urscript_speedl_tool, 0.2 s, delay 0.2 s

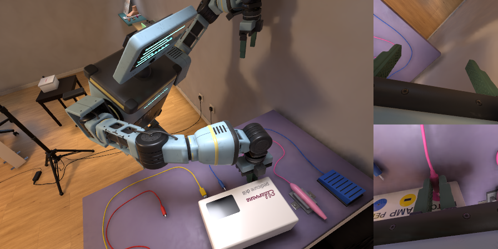R 160 636 335, 3 99 -11, 95 0 30, 13. L 223 342 788, 0 100 0, 55 0 83, 110. Base. Camera 681, -9 69 72, 99 13 0

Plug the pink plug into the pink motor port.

speedl(in_tool([0.004, -0.003, 0.000, 0.00, 0.00, 0.00]), a=5) # right
rq_move(255) # right
speedl(in_tool([0.000, 0.000, 0.000, 0.00, 0.00, 0.00]), a=5) # left
rq_move(0) # left
set_base([0.002, -0.001, 0.00])
